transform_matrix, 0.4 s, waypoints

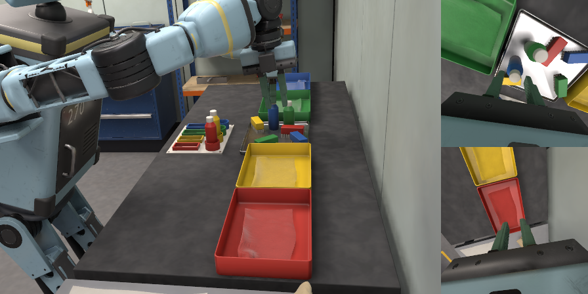R 604 -116 319, 13 -1 -99, 99 -4 13, 24. L 572 528 127, -1 1 -100, 14 -99 -1, 42. Base. Camera 632 -1043 618, -16 91 -39, 99 13 -8
right matrix: 0.039 0.991 0.131 0.604 0.999 -0.038 -0.010 -0.116 -0.005 0.131 -0.991 0.319; gripper: 0.024
left matrix: 0.989 0.145 -0.014 0.572 0.145 -0.989 0.012 0.528 -0.012 -0.014 -1.000 0.127; gripper: 0.042
base: 0.000 0.000 0.000

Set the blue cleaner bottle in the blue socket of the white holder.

left matrix: 0.989 0.146 -0.015 0.574 0.146 -0.989 0.012 0.529 -0.013 -0.014 -1.000 0.109
